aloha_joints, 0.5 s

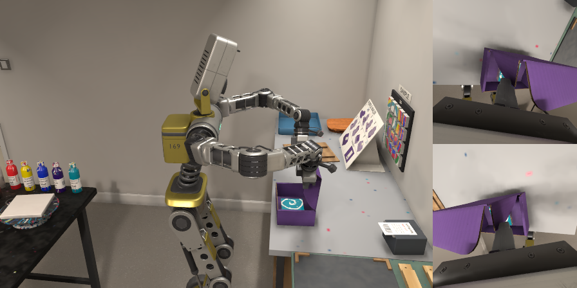R joints 105 50 -109 100 116 -64 43, 459 -158 184, 1 40 -92, -2 -92 -40, 0. L joints 93 34 -94 95 105 -68 56, 464 45 183, -1 -40 -91, -2 -91 40, 0. Torso joints 437. Base. Camera 243 -1531 961, -9 91 -40, 100 8 -3
[1.623, 0.587, -1.632, 1.650, 1.839, -1.182, 0.986, 0.00, 1.830, 0.871, -1.907, 1.738, 2.018, -1.114, 0.750, 0.00, 0.437, 0.000, 0.000, 0.000]

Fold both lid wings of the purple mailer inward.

[1.682, 0.685, -1.671, 1.649, 1.832, -1.318, 0.985, 0.00, 1.910, 0.950, -1.977, 1.698, 1.980, -1.243, 0.744, 0.00, 0.437, 0.000, 0.000, 0.000]
